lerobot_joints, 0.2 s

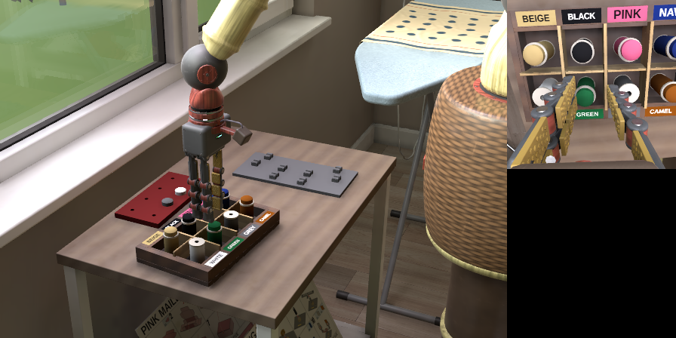R joints -36 37 32 78 0 33 42, 535 363 843, 0 -1 -100, -10 -99 1, 37. Torso joints 294. Camera -85 1468 1541, 39 -81 -44, -90 -43 -1
{"j1.pos": -35.7, "j2.pos": 36.6, "j3.pos": 32.3, "j4.pos": 78.0, "j5.pos": -0.3, "j6.pos": 33.0, "j7.pos": 41.7, "grip.pos": 28, "t1.pos": 294.4}

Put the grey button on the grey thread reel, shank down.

{"j1.pos": -31.8, "j2.pos": 39.0, "j3.pos": 30.8, "j4.pos": 74.9, "j5.pos": -0.3, "j6.pos": 35.2, "j7.pos": 37.8, "grip.pos": 28, "t1.pos": 294.4}
